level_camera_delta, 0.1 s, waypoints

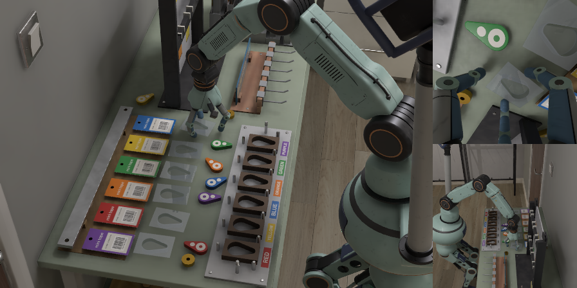R -37 1299 1466, 0 100 1, -98 0 21, 77, tips 0 -46 147, 40 23 146, -40 23 146. Base. Camera 2121, 0 68 73, 100 0 0

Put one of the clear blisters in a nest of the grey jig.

R500500500499501500497t500501500i499499500m501499500 B500500500
